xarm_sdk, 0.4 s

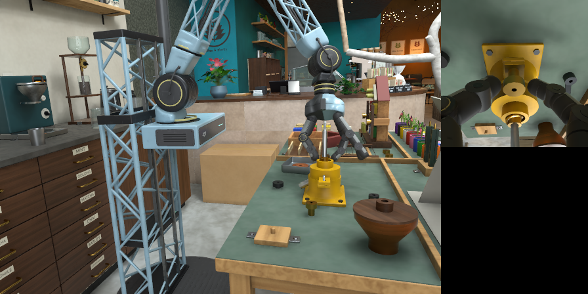R 571 -124 106, 1 -31 -95, 100 -9 4, 32, tips 0 -29 176, 30 99 174, 0 27 178, -30 105 172. Camera 544 -1109 349, -28 94 -21, 96 27 -6
arm.set_servo_cartesian([570.7, -123.6, 106.0, 177.5, 18.0, 84.0])
arm.set_gripper_position(180)
arm.move_thumb(0.0, -28.9, 175.9)
arm.move_index(30.3, 98.8, 174.2)
arm.move_middle(0.0, 26.7, 178.1)
arm.move_ring(-30.3, 105.0, 172.3)

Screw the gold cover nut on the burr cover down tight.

arm.set_servo_cartesian([568.6, -124.1, 106.3, 177.3, 18.0, 124.5])
arm.set_gripper_position(189)
arm.move_thumb(0.0, -29.9, 175.9)
arm.move_index(30.3, 118.8, 161.8)
arm.move_middle(0.0, 27.5, 178.0)
arm.move_ring(-30.3, 119.1, 161.9)
